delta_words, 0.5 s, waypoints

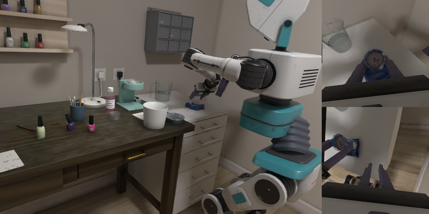R 438 376 1539, -31 94 -14, 70 33 64, 24. L 274 397 1484, -22 67 71, 95 0 30, 60. Camera 438, 3 31 95, 100 -10 0

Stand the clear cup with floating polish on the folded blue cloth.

R right 0 L down 1 open 35
